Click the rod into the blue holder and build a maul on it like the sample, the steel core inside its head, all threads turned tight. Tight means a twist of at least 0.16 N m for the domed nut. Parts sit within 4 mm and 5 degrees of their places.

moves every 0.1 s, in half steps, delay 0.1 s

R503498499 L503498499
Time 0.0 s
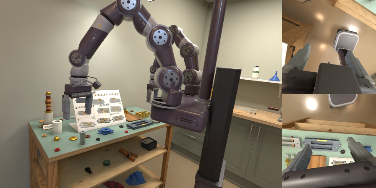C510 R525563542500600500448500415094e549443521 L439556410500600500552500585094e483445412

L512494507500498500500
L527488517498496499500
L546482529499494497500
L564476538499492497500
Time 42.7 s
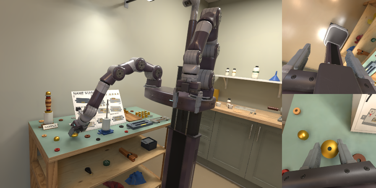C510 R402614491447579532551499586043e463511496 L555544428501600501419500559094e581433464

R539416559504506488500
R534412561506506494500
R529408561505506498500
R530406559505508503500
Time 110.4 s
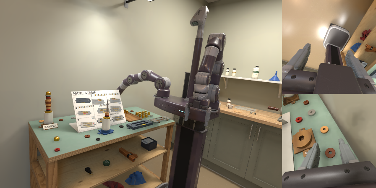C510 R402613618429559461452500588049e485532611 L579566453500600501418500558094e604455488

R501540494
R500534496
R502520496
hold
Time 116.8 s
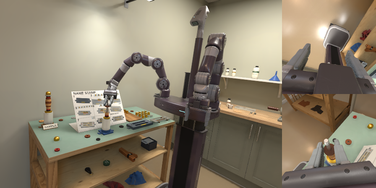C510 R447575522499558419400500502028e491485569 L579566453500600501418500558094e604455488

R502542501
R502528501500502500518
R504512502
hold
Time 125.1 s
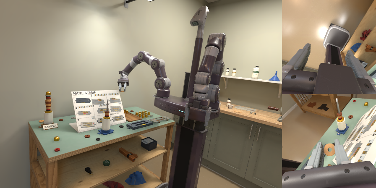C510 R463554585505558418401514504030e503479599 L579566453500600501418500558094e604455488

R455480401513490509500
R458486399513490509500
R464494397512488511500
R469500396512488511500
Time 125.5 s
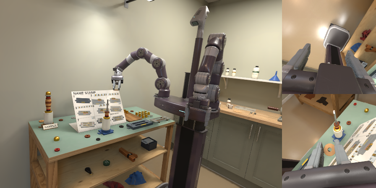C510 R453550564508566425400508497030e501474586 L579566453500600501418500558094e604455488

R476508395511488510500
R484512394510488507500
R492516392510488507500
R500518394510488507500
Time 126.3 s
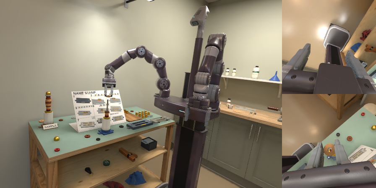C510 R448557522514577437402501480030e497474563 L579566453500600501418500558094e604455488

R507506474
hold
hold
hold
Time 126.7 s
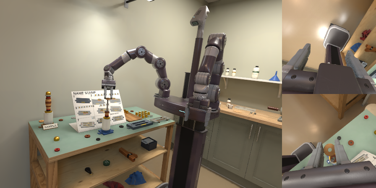C510 R449559515515578439403501477030e497475559 L579566453500600501418500558094e604455488

hold
R504498502
R504498505
hold
hold
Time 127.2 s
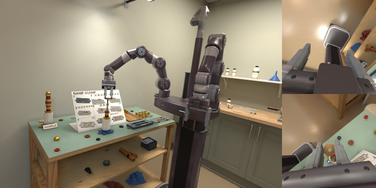C510 R449559516515578439403500477030e497474559 L579566453500600501418500558094e604455488

hold
R497498514
R493500526
R492500528
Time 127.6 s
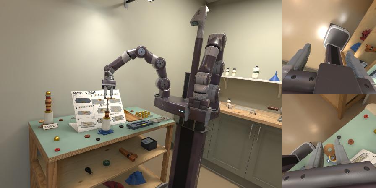C510 R449559518515578439403500477030e497474560 L579566452500600501418500558094e604455488

R494502524
R497502514
R501504507
R502504501
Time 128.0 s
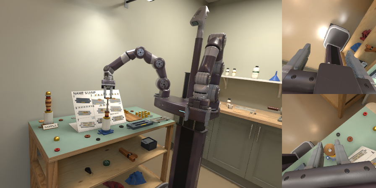C510 R447560522515578439403501477030e496475562 L579566453500600501418500558094e604455488

R502506501
R502508501
R502508501
R503506499
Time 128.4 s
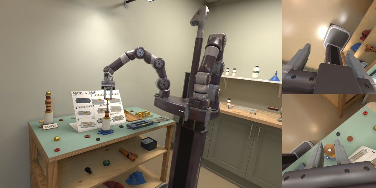C510 R447561522515578439403501477030e495476562 L579566453500600501418500558094e604455488

hold
hold
hold
R502518501
R502538501
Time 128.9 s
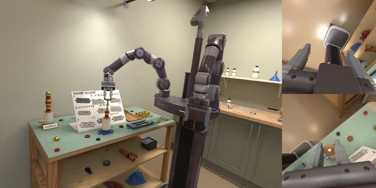C510 R447562522515578439403500477030e495477562 L579566453500600501418500558094e604455488

R503558499
R502564501
R502562501
R502552501
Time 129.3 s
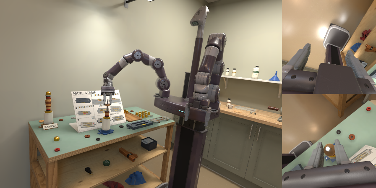C510 R447573522515578439403501477030e490482562 L579566453500600501418500558094e604455488

R503538499
R502524501501500503516
R502512501
R502502501500500500500
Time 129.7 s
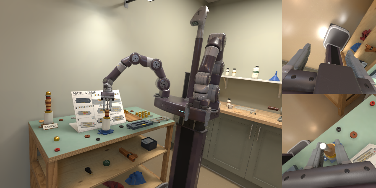C510 R447582522515578439403500477044e487488562 L579566453500600501418500558094e604455488

hold
R501494503
R499478515
R494460528500500500509
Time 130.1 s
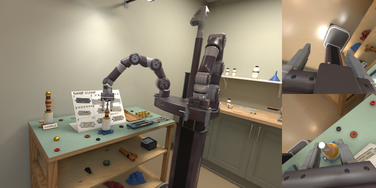C510 R447583522515578439403501477046e487488562 L579566453500600501418500558094e604455488

R487442541499500502500
R479432548500504504500
R458426550498510512500
R439426547495514518500
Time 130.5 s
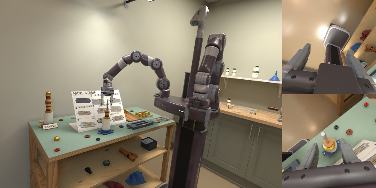C510 R444572530513578439402499478055e490482566 L579566453500600501418500558094e604455488

R428426550495516522500
R431428554495518522500
R433430562498520521500
R437432568499522520500
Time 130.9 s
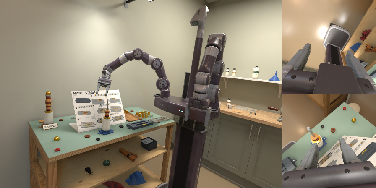C510 R430556541494576436402484490055e493478572 L579566453500600501418500558094e604455488

R439438577499524520500
R443446583500526518500
R449462593501528516500
R451478601501530512500
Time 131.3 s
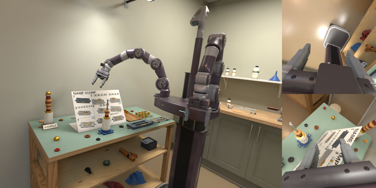C510 R416544557473574438405471507055e495476578 L579566453500600501418500558094e604455488

R458500605501530507500
R465518606501530503500
R473538603501532498500
R481554596501532494500
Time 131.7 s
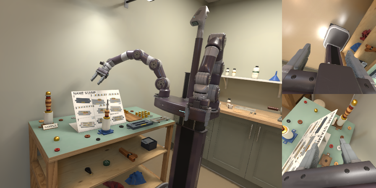C510 R407543579457572445410466526055e493479587 L579566453500600501418500558094e604455488

R487570588500532491500
R495578583498532490500
R501586575497530489500
R505592568496530486500
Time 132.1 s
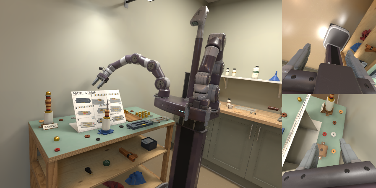C510 R403556598450574455416471546055e490487595 L579566453500600501418500558094e604455488

R510596562496530486500
R515598558496528486500
R520602551495528484500
R523604546495530484500
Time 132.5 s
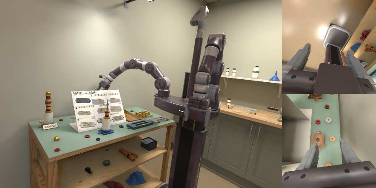C510 R404576612449577463425481564055e487498602 L579566453500600501418500558094e604455488

R527604539495530484500
R531602536496530486500
R532596530496528486500
R531586523496526486500
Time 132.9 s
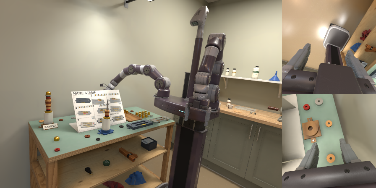C510 R409597621451582470439492579055e485510608 L579566453500600501418500558094e604455488

R527568517497520489500
R521548511497514492500
R512524504
R505508498501504498500
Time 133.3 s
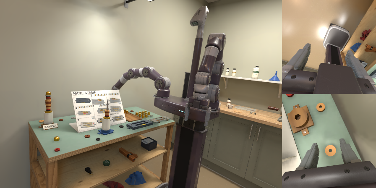C510 R414612626453584474451500587055e485519610 L579566453500600501418500558094e604455488

hold
hold
hold
hold
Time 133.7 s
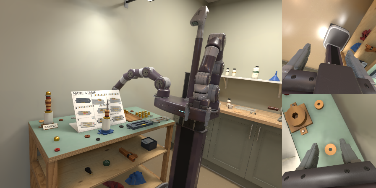C510 R415614626453585475452500588055e485519610 L579566453500600501418500558094e604455488

R503516499
R503534499
R503542499
R500534500
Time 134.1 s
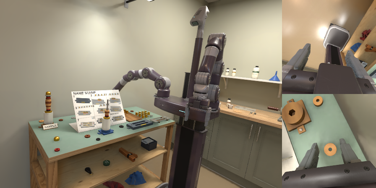C510 R415618626454585475452500588055e484522610 L579566453500600501418500558094e604455488

R503520499
R503504499
hold
R501498498499500502460
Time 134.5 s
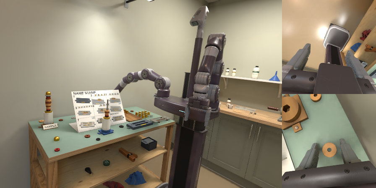C510 R415622626453585475452500588055e484527611 L579566453500600501418500558094e604455488

R501498498499500502460
R503498499500500500460
R503498499500500500490
R501494498500500500490
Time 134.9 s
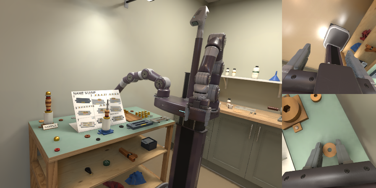C510 R415622626453585475452500588035e484527611 L579566453500600501418500558094e604455488

R499476497500500500490
R497454494
R488436480496498503500
R477426466493496505500
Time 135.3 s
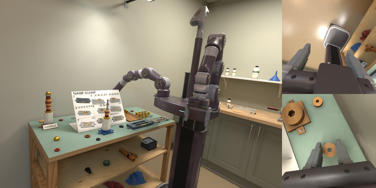C510 R414616625453584475452500588035e484523610 L579566453500600501418500558094e604455488

R470418455490496506500
R465410446489496508500
R466406439489496508500
R471406439492494507500
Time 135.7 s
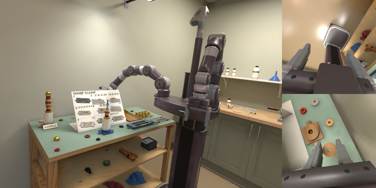C510 R407599615449580468450503587035e484511606 L579566453500600501418500558094e604455488

R477406440492492507500
R481404438492492507500
R486404436494494508500
R490404434496492507500
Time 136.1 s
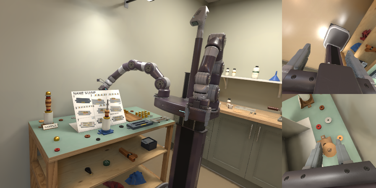C510 R402579602447576462446505584035e485499599 L579566453500600501418500558094e604455488

R497406433499490506500
R504408432502490505500
R512412430503490506500
R521418425506488506500
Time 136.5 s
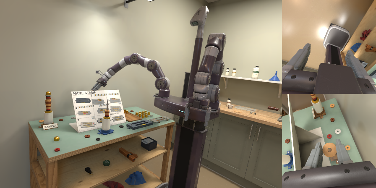C510 R401560588445573459441501581035e489486591 L579566453501600501418500558094e604455488

R532430422512484504500
R544442417514482503500
R555464414515478501500
R564482409516474499500
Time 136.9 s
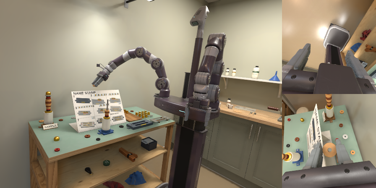C510 R408547572447575460433493574035e498473580 L579566453501600501418500558094e604455488

R571502409514472496500
R574514410511470492500
R575522413509470491500
R578528417506470489500
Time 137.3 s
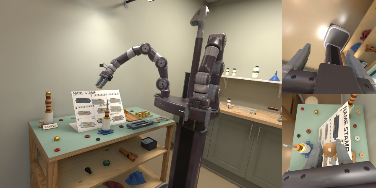C510 R423548553457580458420488558035e506467572 L579566453501600501418500558094e604455488

R582532421502470488500
R584532427502470488500
R580528434499472488500
R573522443499476488500
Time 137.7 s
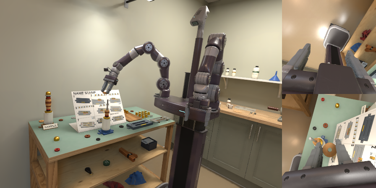C510 R439554536473584453409493540035e511465566 L579566453500600501418500558094e604455488

R559518457498482490500
R543514471497486492500
R525508484
hold
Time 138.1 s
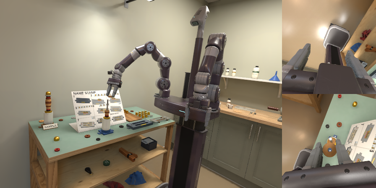C510 R450558528484585449404499529035e512465563 L579566453500600501418500558094e604455488

hold
R502498501
R501498498
R491498486
R482500475
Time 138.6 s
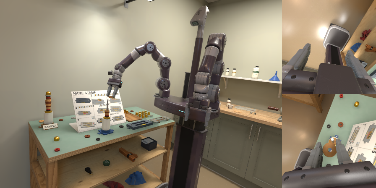C510 R450558527485585449404500529035e512465563 L579566453500600501418500558094e604455488

R481502472
R484502478
R490502488
R497504496
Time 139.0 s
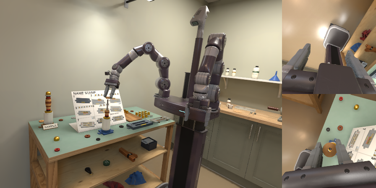C510 R446559522485585449404500528035e509466561 L579566453500600501418500558094e604455488

R501506498
R502508501
R502510501
R502510501
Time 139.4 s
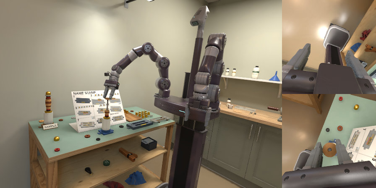C510 R446561522485585449404500529035e508467560 L579566453500600501418500558094e604455488

hold
hold
hold
R502516501
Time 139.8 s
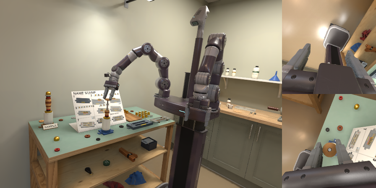C510 R446562522485585449404500529035e507468560 L579566453500600501418500558094e604455488

R502536501
R502552501
R500558500
R502556501
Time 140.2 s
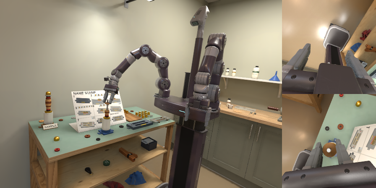C510 R446570522485585449404500528035e504471560 L579566453500600501418500558094e604455488

R502546501
R504532502
R502520501500500500515
R502510501
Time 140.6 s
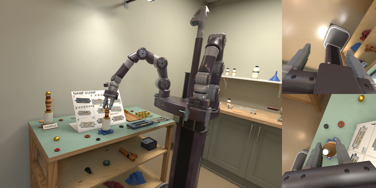C510 R446580522485585449404500529036e499477559 L579566453500600501418500558094e604455488

hold
hold
R504494502
R507478513
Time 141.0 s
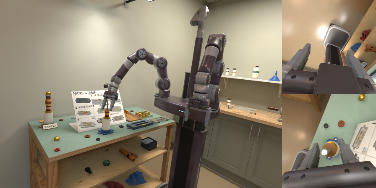C510 R446581522485585449404500528050e498478559 L579566453500600501418500558094e604455488

R510458523
R513438536
R510428546499502502504
R494428558497508505500
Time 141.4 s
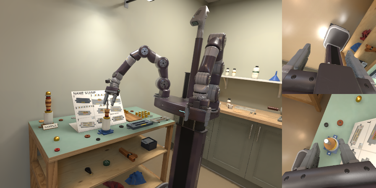C510 R447571528484585449404500529052e503473562 L579566453500600501418500558094e604455488

R478434568496514507500
R462440580494520508500
R457446586492524511500
R459450594493528512500
